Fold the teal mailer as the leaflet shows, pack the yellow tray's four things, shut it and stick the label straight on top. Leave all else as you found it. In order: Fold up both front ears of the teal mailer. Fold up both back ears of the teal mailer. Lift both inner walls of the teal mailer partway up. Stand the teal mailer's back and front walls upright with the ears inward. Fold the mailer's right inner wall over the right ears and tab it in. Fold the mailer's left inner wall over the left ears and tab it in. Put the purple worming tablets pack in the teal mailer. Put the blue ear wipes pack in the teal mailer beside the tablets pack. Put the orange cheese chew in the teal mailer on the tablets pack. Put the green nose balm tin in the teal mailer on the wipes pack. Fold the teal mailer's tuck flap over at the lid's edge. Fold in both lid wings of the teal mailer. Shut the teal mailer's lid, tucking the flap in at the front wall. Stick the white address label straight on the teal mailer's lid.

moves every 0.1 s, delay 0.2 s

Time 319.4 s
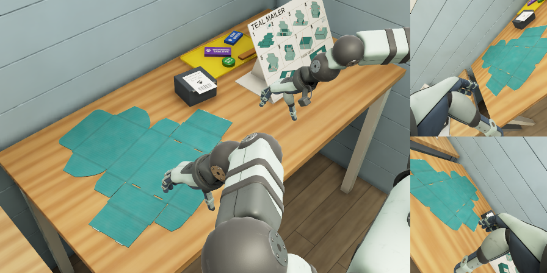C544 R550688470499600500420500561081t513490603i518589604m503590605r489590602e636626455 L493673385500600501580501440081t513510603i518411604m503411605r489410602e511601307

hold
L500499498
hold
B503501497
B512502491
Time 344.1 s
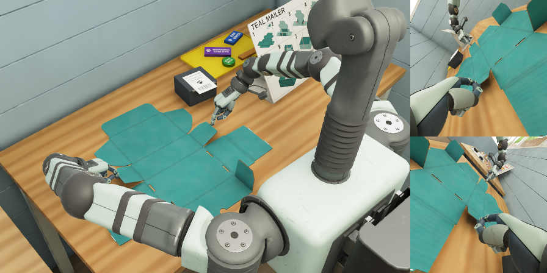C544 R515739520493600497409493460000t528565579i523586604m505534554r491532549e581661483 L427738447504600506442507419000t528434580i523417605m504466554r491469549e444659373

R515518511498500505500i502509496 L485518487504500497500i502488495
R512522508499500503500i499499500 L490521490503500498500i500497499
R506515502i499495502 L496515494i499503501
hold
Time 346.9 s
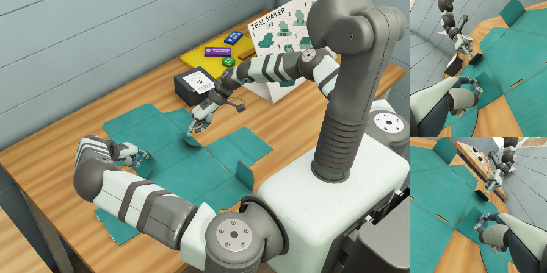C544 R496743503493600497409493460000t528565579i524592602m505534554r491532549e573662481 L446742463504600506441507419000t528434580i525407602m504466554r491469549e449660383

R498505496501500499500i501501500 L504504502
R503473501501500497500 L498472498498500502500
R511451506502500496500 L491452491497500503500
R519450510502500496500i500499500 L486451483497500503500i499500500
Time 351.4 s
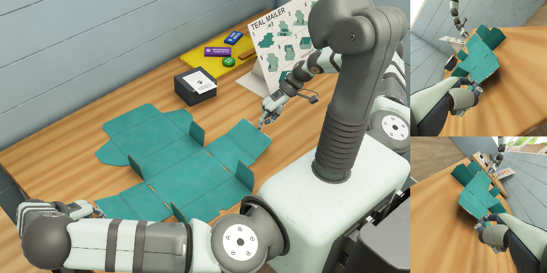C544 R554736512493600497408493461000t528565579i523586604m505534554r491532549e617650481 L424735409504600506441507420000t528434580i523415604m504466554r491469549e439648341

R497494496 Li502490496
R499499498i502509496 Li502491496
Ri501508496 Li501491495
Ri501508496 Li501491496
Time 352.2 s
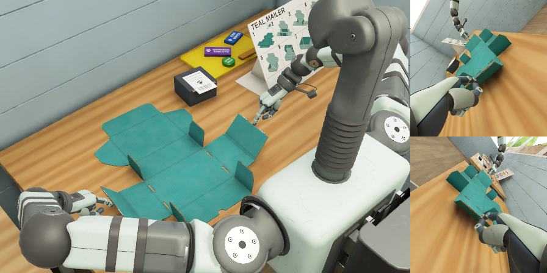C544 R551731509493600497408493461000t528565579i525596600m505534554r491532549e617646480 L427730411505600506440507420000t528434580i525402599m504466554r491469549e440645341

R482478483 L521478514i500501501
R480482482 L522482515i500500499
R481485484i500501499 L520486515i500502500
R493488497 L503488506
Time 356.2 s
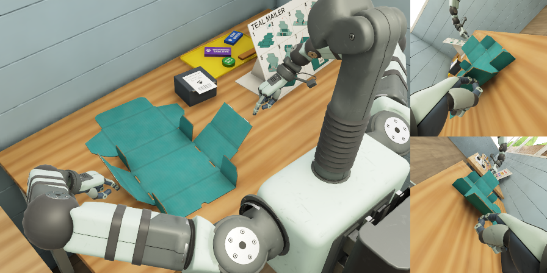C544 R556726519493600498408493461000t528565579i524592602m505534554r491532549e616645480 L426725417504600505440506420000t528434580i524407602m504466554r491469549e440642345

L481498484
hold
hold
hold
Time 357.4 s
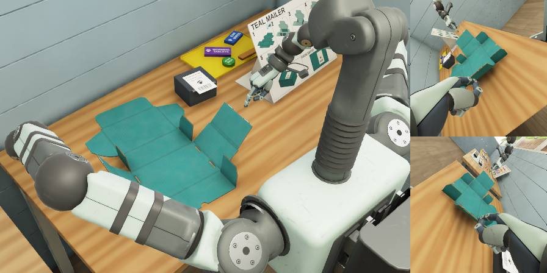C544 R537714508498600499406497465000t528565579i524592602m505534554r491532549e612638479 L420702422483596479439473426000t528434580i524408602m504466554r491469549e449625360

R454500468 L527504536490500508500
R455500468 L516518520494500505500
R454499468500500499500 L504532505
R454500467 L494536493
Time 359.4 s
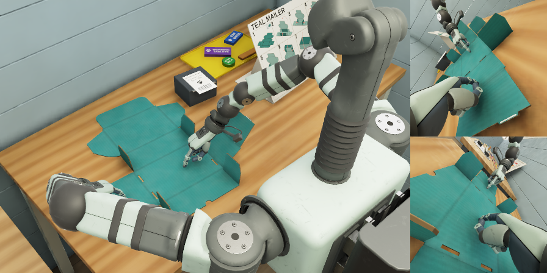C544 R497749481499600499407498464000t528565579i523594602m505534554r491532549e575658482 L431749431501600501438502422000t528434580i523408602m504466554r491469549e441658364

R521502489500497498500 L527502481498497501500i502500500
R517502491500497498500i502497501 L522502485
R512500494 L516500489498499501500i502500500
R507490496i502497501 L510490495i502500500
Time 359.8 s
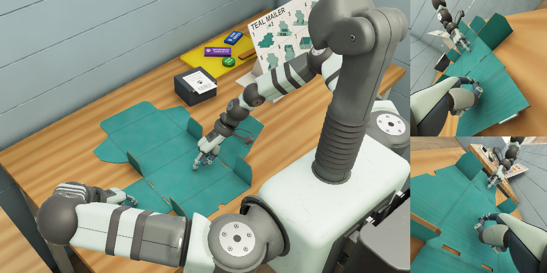C544 R505749477499600500408498460000t528565579i523594601m505534554r491532549e581656483 L441749424501600501442501419000t528434580i523407602m504466554r491469549e439654355

R504479497 L506477500
R501470493501499499500 L509462510498500502500
R500467487i499501500 L514453519497500503500i499500500
R499467485 L515450525496500503500
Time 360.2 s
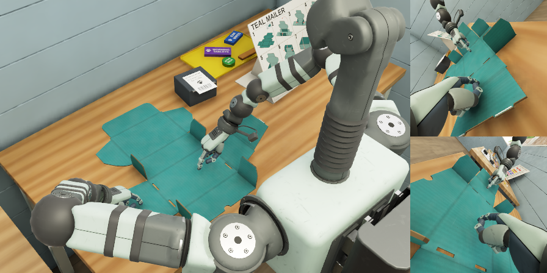C544 R506740474500600500409500459000t528565579i525591602m505534554r491532549e583650483 L445737426499600499442499418000t528434580i525408602m504466554r491469549e440648353

R499468486 L511456528
R499468486e505484497 L500470537
R498468484 L489484545501500499500
R498469484 L483493550503500498500
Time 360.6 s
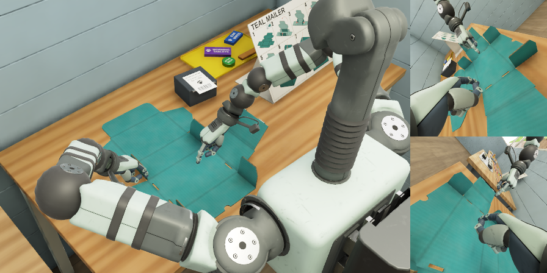C544 R506726468500600500409500459000t528565579i524592602m505534554r491532549e586641482 L447722440497600496442495418000t528434580i524408602m504466554r491469549e444637362

R498471485 L481495549504500497500
R500482491 L488497530
R501493496
hold
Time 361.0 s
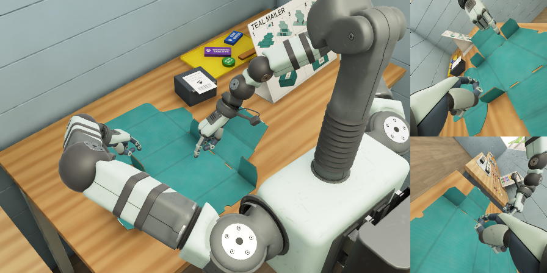C544 R505717463500600500409500459000t528565579i524592602m505534554r491532549e587635480 L441720457501600499442500418000t528434580i524408602m504466554r491469549e448643377

hold
hold
R500500500
R500500500
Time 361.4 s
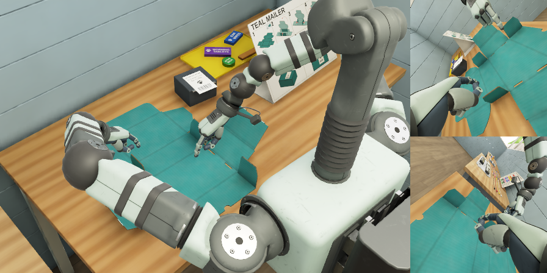C544 R505717463500600500409500459000t528565579i524592602m505534554r491532549e588634480 L441720457501600500442500418000t528434580i524408602m504466554r491469549e448643377

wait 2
R501500499 L501499499
Lt500507509i499497499m500500504r500500501
Lt499532524i497491495m500494523r500500514
Lt493569524i495487491m500467541r499483540
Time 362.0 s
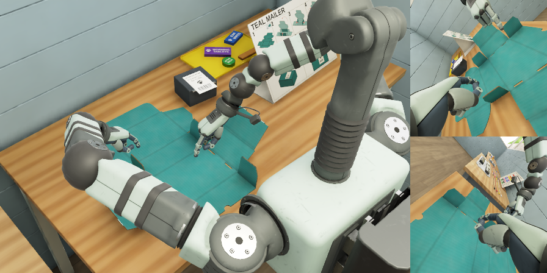C544 R505717463500600500409500459000t528565579i524592602m505534554r491532549e587635480 L441720457500600500442500418000t528435580i524408602m504466554r491469549e448643377

Lt488581507i495486490m499437536r498443545
Lt490566491i496490492m499428514r498426527
Lt491540483
Lt496518488r500471492
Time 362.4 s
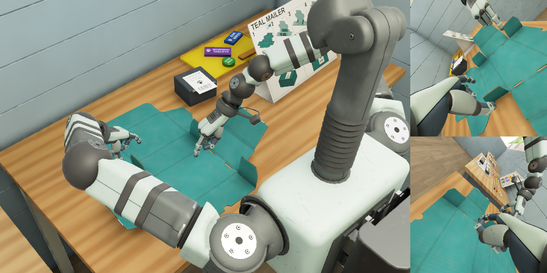C544 R504717463500600500409500459000t528565579i524592602m505534554r491532549e587635480 L441720457500600499442500418081t520503605i519394593m504426599r490440596e448643377

Lt496507494r500487493
Lt499503497r500492495
Rt500495507i499503499m500500503r500500501 Lt499501499
Rt499470523i498508495m499505521r500499512 Lt499501499
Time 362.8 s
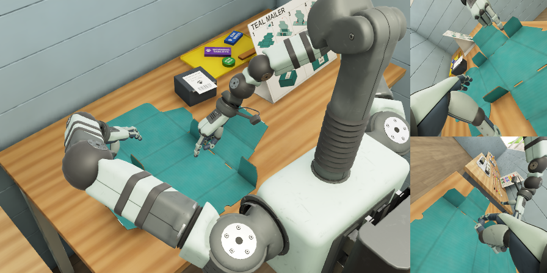C544 R504717463500600500409500459000t528565579i524592602m505534554r491532549e587635480 L441720457500600499442500418081t513531590i518390590m503389591r489392589e448643377

Rt494434525i495514491m499529541r499514537 Lt497500499
Rt488419509i495515489m499567536r498553546 Lt499500499
Rt486430490i496511492m499569518r498579526 Lt500500499
Rt491458484
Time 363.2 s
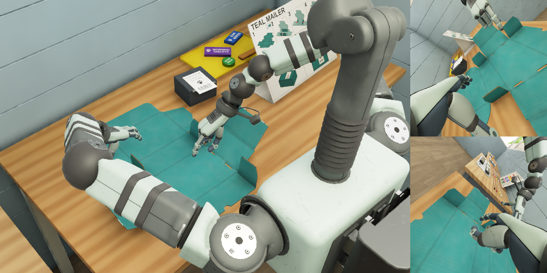C544 R504717463500600500409500459057t523512607i520605594m504558594r490542585e587635480 L441720457500600499442500418081t512531589i518390590m503389591r489389588e448643377

Rt496480487m500521493
Rt501493494m500509495r500512493
Rt499499499i500498501m500503499r500502499 Lt500500501
R498501488502498502500t498524514i500494504m500497504r500495504 L504500501500502500500t500497504i500504503m500504503r500504503
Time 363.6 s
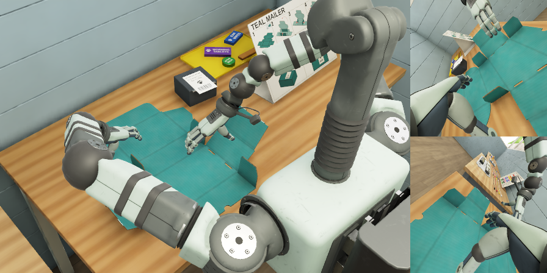C544 R504717463500600500409500459081t514470591i518610590m503607593r489608590e587635480 L441720457500600499442500418081t513531589i518390590m503389591r489389588e448643377

R493503470506495504500t498511508i500491507m500492507r500491507 L508501504500505500500t500493506i500507506m500507506r500507506
R490504458508493505500t499509505i500489508m500489508r500489508 L510502505501507500500t500490508i500510508m500510508r500510508
R489504455508492505500t500502501i500489508m500488508r500489508 L510502505501508500500t500490507i500511508m500511508r500511508
R489505455508492505500t500506503i500489507m500488507r500488507e471501493 L510502505500507500500i500512508m500512508r500512507
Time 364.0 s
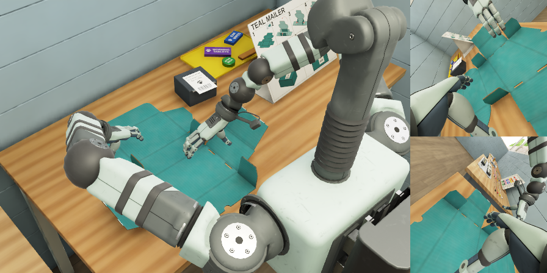C544 R502718455496600505411499454081t513482600i518604595m503604596r489604594e582633479 L443720458500600499438500421081t513527593i518395594m503394595r489394592e449644380

R489505456508492505500t500502501i500489506m500489505r500488505e468502491 L510503506500507501500t500496503i500512507m500512507r500512506
R489505456508492506500t500503501i500488504m500489503r500488502e466500488 L510504506501507501500t500496502i500512505m500512504r500512504
R489505456508492506500t500505502i500488503m500489502r500489501e463501484 L509504505500506500500t500495503i500512503m500512502r500510502
R491506459508493505500t500508503i500491501m500490500r500490500e464503483 L508505503500505500500t500493503i500511501m500511500r500509501
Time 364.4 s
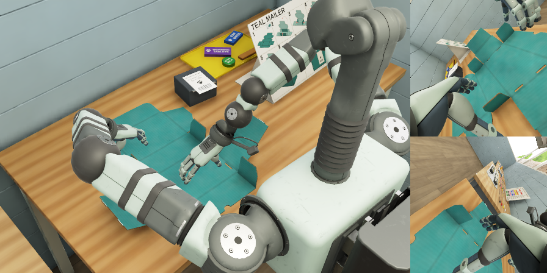C544 R497720437488598516417499444081t513486602i518591604m503590604r489589602e569633474 L447722461500600500430500428081t513518600i518408603m503408604r489408601e452646384

R492507465507494504500t500510502i500492500m500490500r500490500 L506506502500504500500t500492503i500509500m500511500r500509500
R494511474504496503500t500511501i500491500m500489500r500489500 L506508502500503500500t500490503i500509500m500511500r500510500
R497517484503497502500t500508500i500490500m500489500r500489500 L505509502t500490502i500509500m500511500r500511500
R500522493t500508500i500489500m500489500r500488500 L503510501501501500500t500490501i500511500m500511500r500511500
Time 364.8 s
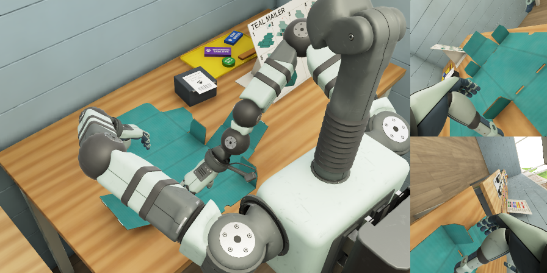C544 R492724420479595525423500436067t513497605i518576605m504576605r489574602e555634467 L450725463500600500425500434072t512509604i517424605m503424605r489422602e453648387

R502523498500499501500t500509500i500489500m500490500r500495500 L502511500t500490500i500511500m500511500r500511500
R502523500t500511500i500495500m500495500r500495500 L502512499t500490500i500505500m500505500r500505500
R502523500t500512500i500495500m500496500 L502512500t500489500i500505500m500504500r500505500
R502524500t500501500i500498500m500499500 L502513499t500489500m500502500r500504500
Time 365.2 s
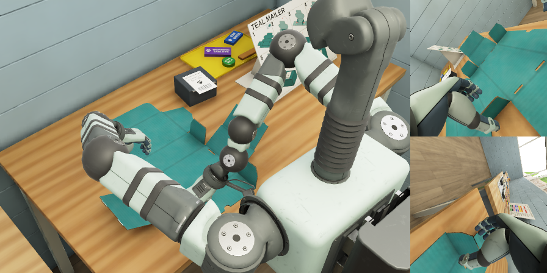C544 R491733418478594526424500434046t513505604i518565605m504564605r489565602e551643467 L450730463500600501424501435050t513498605i517435605m504435605r490434602e454652388

R503523501t500511499i500491499m500495499 L501512499t500490500
R502517501t500501500i500499500m500499500 L501508499t501491499i500507499m500504499
Rt500504500 L501503499t500500499i500501500m500501500
Rt500501500 Lt500499500i500499500
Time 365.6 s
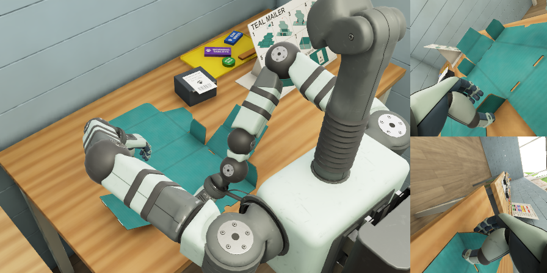C544 R492743418478594526425500434032t513515604i518559605m504561605r489563602e549651468 L450735463500600501424501435035t513486605i517438605m504438605r490438602e454655389

hold
R501499499 Lm500499500
Lt500499500
hold
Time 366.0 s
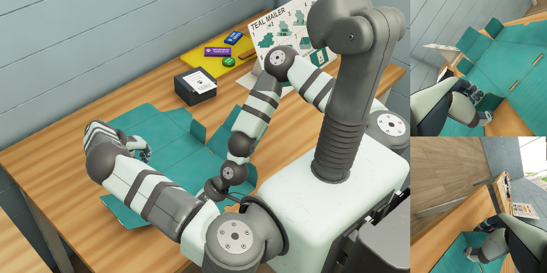C544 R492744419478594526425500434032t513517604i518561605m504561605r489563602e549651468 L450736463500600501424501435032t513483604i517438605m504439605r490438602e454656389

R502499499 L502499499
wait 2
Ri500499500
Rt500503500i500496500m500496500r500496500 Lt500496500i500503500m500503500r500503500
Rt500504500i500495500m500495500r500495500 Lt500495500i500504500m500505500r500505500
Rt500504500i500495500m500495500r500495500 Li500504500
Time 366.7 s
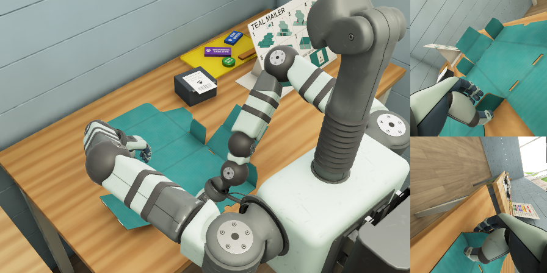C544 R492744418478594526425500434031t513517604i518561605m504561605r489562602e549651468 L450736463500600501424501435032t513483604i517438605m504439605r490438602e454655389

Rt500504500i500494500m500495500r500495500 Lt500496500i500504500m500505500r500505500
Rt500503500i500494500m500495500r500495500 Lt500496500i500504500m500505500r500505500
Rt500503500i500494500m500495500r500495500 Lt500496500i500504500
Rt499504500i500494500m500495500r500495500 Lt500496500i500504500m500505500r500505500
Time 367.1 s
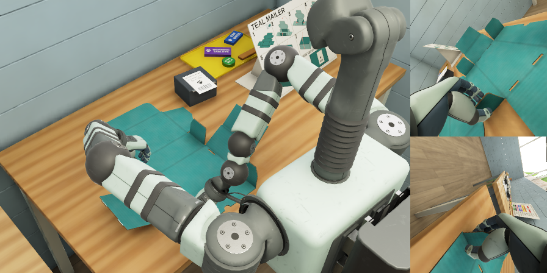C544 R492744418478594526425500434019t513522604i518553606m504554605r489555602e549651468 L450736463500600501424501435020t513477604i517444605m504445605r490445602e454655389

Ri500494500m500495500r500495500 Lt500496500i500504500m500505500r500505500
Rt500504500i500494500m500495500r500495500 Lt500496500i500504500m500505500
Rt500504500i500493499m500495499r500495500 Lt499496500i500505500m500505500r500505500
Rt500504500m500495499r500495500 Lt499496500i500505500m500505500r500505500
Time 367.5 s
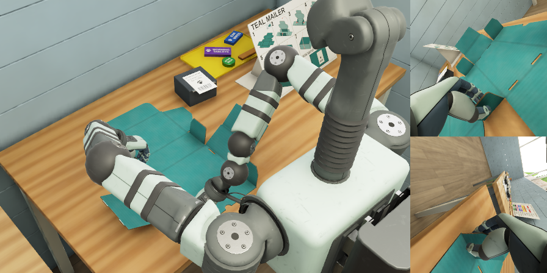C544 R492744418478594526425500434010t512525604i518547606m504549605r489550602e549651468 L450736463500600501424501435011t513473604i517448605m504450605r490450602e454655389

Rt500504500m500495500r500495500 Lt500496500i500505500m500505500r500505500
Rt500504500i500499500r500496500 Lt500495500i500505500m500505500r500505500
Rt501508498i499496499m500499500r500495500 Lt500497500i500505500m500501500
Rt503522490i498487494m500496496r500495500 Lt501490496i500505498m500503498r500504500
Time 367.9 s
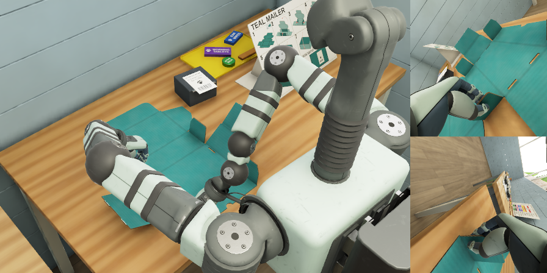C544 R492744418478594526425500434001t513529605i518542605m504543605r489544602e549651468 L450736463500600501424501435002t512469605i517454605m504455606r490455602e454655389

Rt505534480i498480489m501491494r501494497 Lt503475488i499512494m500507496r501504498
Rt506536477i497479487m501490493r502492496 Lt506464477i499519488m501511493r501506497
Rt505536477r502491496 Lt506463476i499519488m501511493r501507497
R500496500i497478488r502493496e502502502 L504497496t506463476i499520488m502512493r501506497
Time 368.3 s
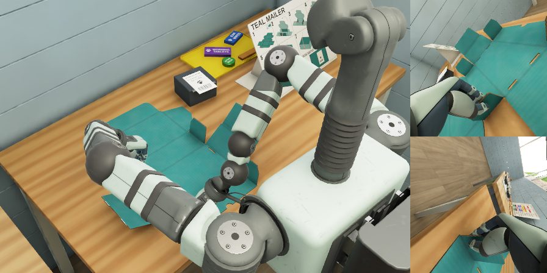C544 R492744418477594526425500434000t513532604i519541605m505542604r489542603e549651468 L450736463500600501424501435000t513467604i517457605m503457605r489457603e454655389

R498490502i497478487m502491495r501493496 L507494491i499520489r502507497
R497487505r502493496 L510493488499500500500e493493490
R495487507 L512495486e494494490
R492488509 L513497486
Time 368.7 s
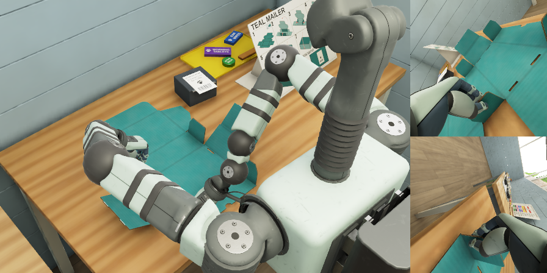C544 R492741418478594525425500434000t513532604i518540605m502542604r489542603e550649468 L452734461499600501424500435000t512467604i517457605m503457605r490458602e452652386

R490488512 L514499485m501511494r500504498
R489488513 L515501485
R489489514 L515503484
R489491515 L515504484
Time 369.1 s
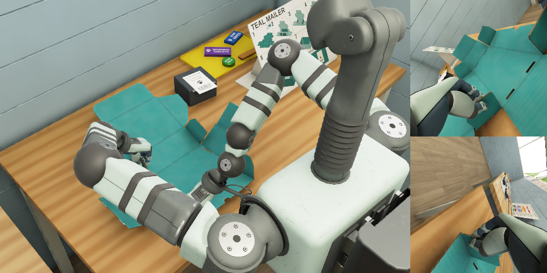C544 R490738420479595524425500434000t513532604i518540605m502542604r490542603e552645468 L455733457499600502424500435000t512467604i517457605m503458604r490459601e450649382

R488492516 L515505484
R488494515 L515507485
R488495516502502502500 L514508486t509463475m501509496r501503499
R487496517 L514510486
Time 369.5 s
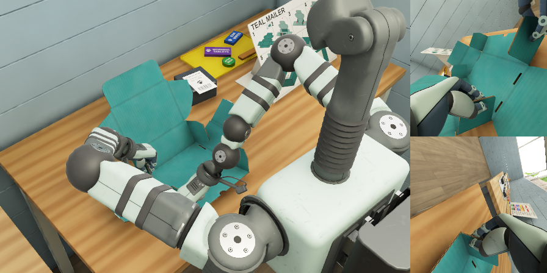C544 R486734424479595524425500433000t513532604i518540605m502542604r490542603e553643469 L459735452498600502424500435000t510467604i517457605m503458604r490459601e448647378

R486497518 L515511486
R487499517 L513512487
R488500516 L512513488
R491502513t503536478m503490494r500494496 L510512489
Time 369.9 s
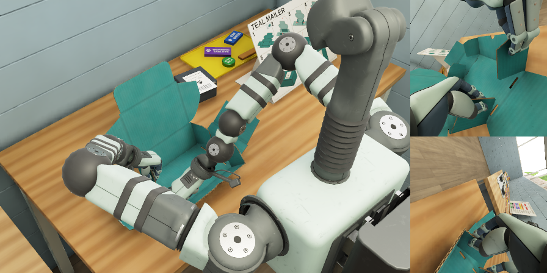C544 R482733429478595524425500434000t514532604i518540605m502541604r490541602e553643469 L463738449499600502424500435000t510467604i517457605m504458604r490459601e447648377

R495502509 Lt510463475i498521488r500502499
hold
hold
Rt502535479i497479488r501495498
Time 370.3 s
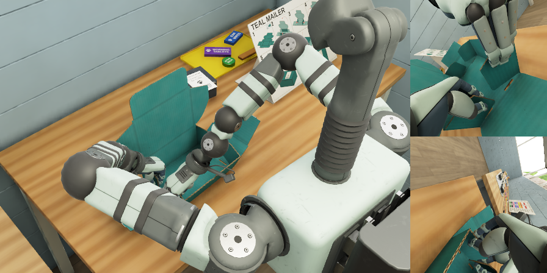C544 R480733431478594524425500434000t514532604i518540605m502541604r489541602e553643469 L464741447499600502424500435000t511467604i518457605m504458603r490459601e447649376

R501502502t500518492i498490495m502495497r501498499
R503502499t500499500i501500500m500501500r501500500
R504501497i501500500r500501500 Lt510463475m500508497r500501500
R505501496i502500500 L504503496498500499500
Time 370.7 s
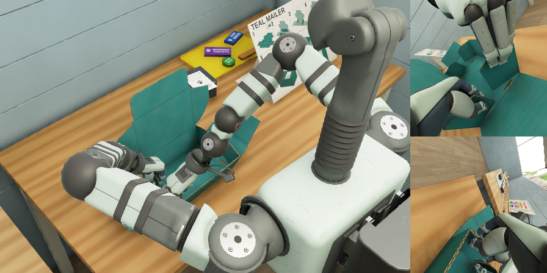C544 R481733431478594525425500434000t514531604i515541605m502541604r490541602e553643469 L464741447499600502424500435000t512467604i518457605m504458603r490459600e447649376

R506501495t500500499i501501500m499501500r499502500 L503503496
R506501495i500502500m499502500r500502500
R506501494t499496500i501508500m499507500r499507501
R506501494t498492500i500513499m500510500r500508500e500503501 Li498522487
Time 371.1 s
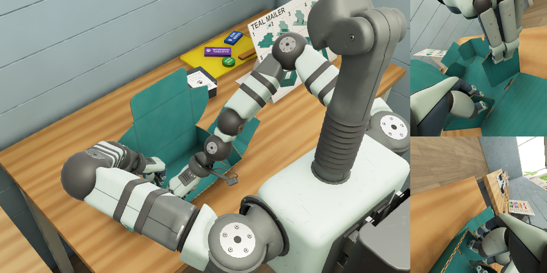C544 R483733429478594526424500435001t515529604i518542605m501543604r489542602e553642468 L464741447499600502424500435000t512466604i518456605m503458604r490459601e446649376

R507501493t498489501i500514500m501512501r500513500e501504502 L502504497
R506498494t499489501i500513501m501512501r501515500
R503481494i500509501m502511501
R503467494501500501500r500508500
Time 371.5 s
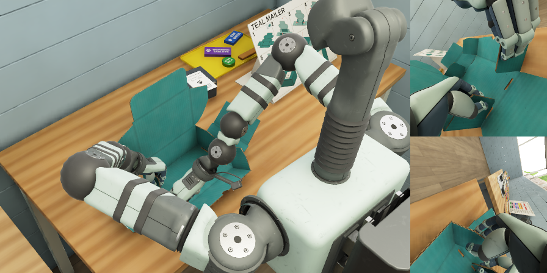C544 R485734426478594526424500435025t513519604i518557605m502555605r489556602e553643469 L465740446499600502424500435000t512466604i517456605m503458604r490459601e446649376

R516476491503500502500t499500500r500503500
R532496487505500504500
R541508485507500506500t500501500e502506504
R543513484507499507500e497515504
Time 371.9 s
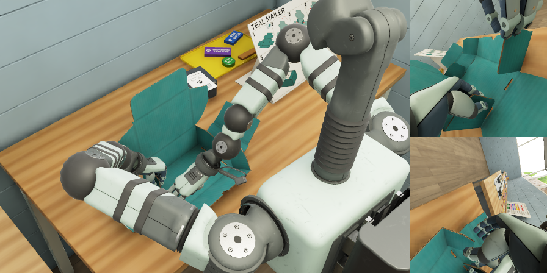C544 R490725423475593529424500435034t513515605i518562606m503563606r489563602e555635467 L465740446499600502424500435000t512466604i517456605m503458604r490459601e446649376

R537519486507499506500e493524504
R527525488506500506500e492538506
R515529491505500506500e497551510
R507531494505500505500e505558511 Le501503503
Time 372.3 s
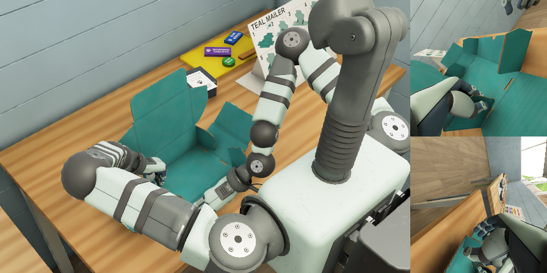C544 R507733416466586539425500434034t513516605i518562606m503563606r489563602e553645469 L465741446499600502424500435000t512466604i517456605m503458604r490459601e446649376

R504525498504501503500e506546507 Li498523486
R502511500e504521503
hold
hold
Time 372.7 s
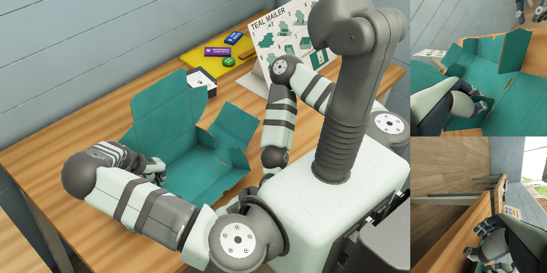C544 R509743415463582544424500435034t513516605i518562606m503563606r489563602e554663472 L465740446499600501424500435000t513466604i518456605m503458604r490459601e447649376

hold
R502507509500493499500
R502512517500488500500
R495508520500491501500
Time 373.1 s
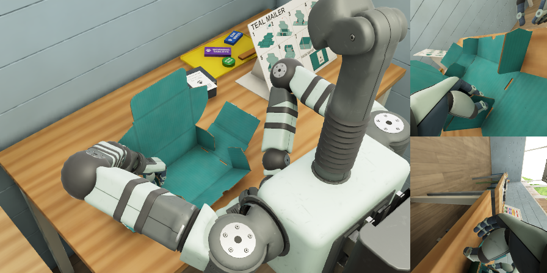C544 R509744417462582542427501432034t513516605i518562606m503563606r489563602e556662473 L465740446499600502424500435000t513466604i518456605m503458604r490459601e447649376

R489502517 L502504498499500500500
R486497513 L501504496503498503500m501507498e497504495
R487492510 L501504495507497507500e495502490
R488488510 L502504495508497508500e495501489
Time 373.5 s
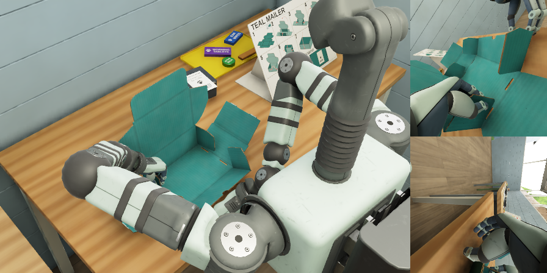C544 R505746424457582539433500426034t513516605i518562606m503563606r490563602e559658475 L465741447497600504425500434000t513466604i518456605m504458604r490459601e446649375

R489485511 L503504496509496509500
R488486513 L503504497509496509500
R486488514 L502503497509496509500
R484491514 L502503497510496509500
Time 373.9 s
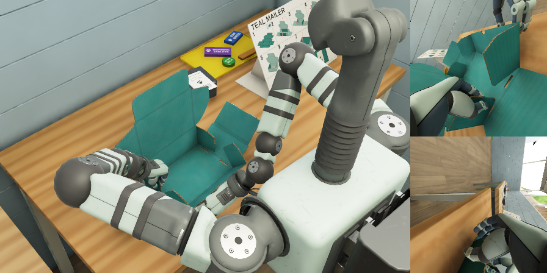C544 R501741428457582539433500426034t513516605i518562606m503563606r490563602e559650474 L465741446484597516428500431000t513466604i518456605m505457605r490457602e444648370

R485494514 L503503497510497510500m499509496r501504498
R490497510r499501500 L504502496510498510500
R496498505r499502500 L504502496510500511500
R499499501 L504502497510500511500
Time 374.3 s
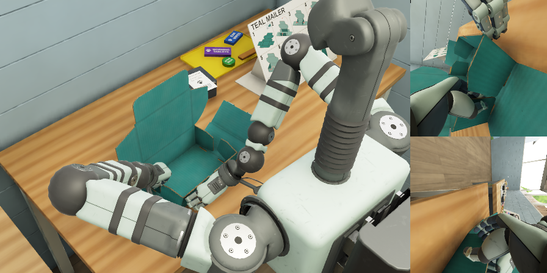C544 R495738433457582539433500426034t513516605i518562606m503563606r490562602e560645474 L465741446469591529432500427000t512466604i518456605m503457605r490457602e443649367

L504502497510500511500
Rr498503500 L504501497510500511500
L504501498511500511500
Rr498503501 L504501498511501512500m502510494e499523496
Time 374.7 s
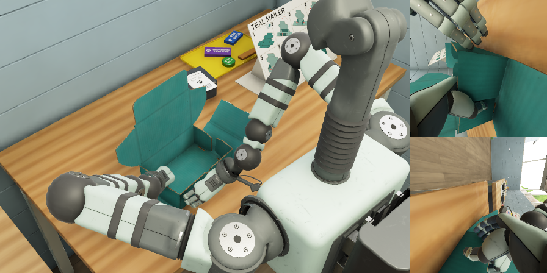C544 R494738434457582539433500426034t513516605i518562606m503563606r490562602e559645474 L465742446454578543432500427000t512466604i518457605m502457606r490457602e442654365

L504502497510501511500
L503502497506500507500
hold
hold
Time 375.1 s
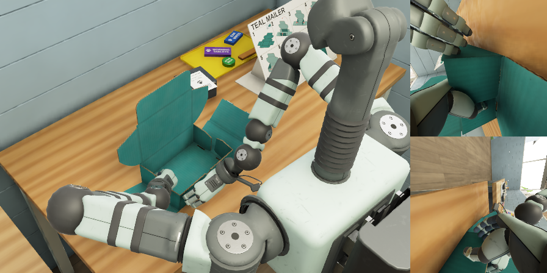C544 R495738433458582539433500426034t513516605i518562606m503563606r490563602e559645474 L465741446446566551432501427000t512466604i518457605m502457606r490457602e441659364

R518493504497500496500t500499500i499501500m500501500r498503501 L502505497502501503500
R537487509493499491500t500496500i499505500m500504500r498507501
R546485520488498486500t500492500i500508500m500508500r500508500
R544487533486498484500t500490500i500511500m500510500r501509499
